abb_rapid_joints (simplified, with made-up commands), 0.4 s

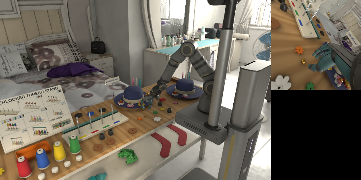R joints -30 29 -8 126 -36 -14 31, 437 185 70, 0 0 -100, 86 52 0, 29, tips 13 19 104, 20 60 105, 6 60 105. Torso joints 549. Base. Camera -521 1059 784, 71 -58 -40, -64 -77 -2
MoveAbsJ [-29.9,28.5,-8.1,126.4,-35.7,-13.9,30.5], v10, fine, tool0;
g_MoveTo 29.1;
Set_thumb [12.8,18.6,104.3];
Set_index [20.1,60.2,105.2];
Set_middle [5.6,60.4,105.0];
Set_torso [549.0];
Set_base [0.0,0.0,0.0];

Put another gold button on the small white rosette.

MoveAbsJ [-35.6,33.5,-11.6,124.2,-27.9,-15.8,27.7], v60, fine, tool0;
g_MoveTo 28.8;
Set_thumb [12.9,18.3,104.3];
Set_index [20.1,60.1,104.4];
Set_middle [5.5,59.7,105.1];
Set_base [0.0,0.1,0.0];
